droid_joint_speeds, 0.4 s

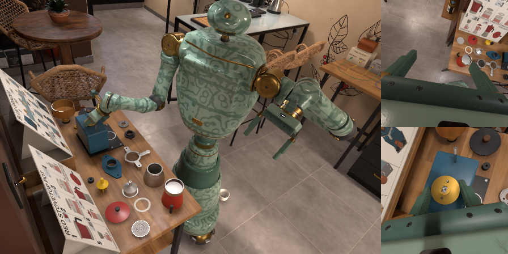R joints 14 3 10 108 9 -127 -78, 411 -435 147, 10 -61 -78, -99 -17 1, 59. L joints 9 79 31 136 123 -103 -119, 378 343 463, 62 -22 -75, -29 -96 4, 110. Torso joints 418. Base. Camera 1052 425 1005, -69 -35 -63, -54 83 14

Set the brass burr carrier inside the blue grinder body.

[-0.01, 0.01, -0.01, -0.01, 0.00, 0.02, 0.01, 0.33, 0.00, 0.01, 0.00, 0.00, 0.00, 0.01, 0.00, 0.00, 0.000, 0.000, 0.000, 0.000]
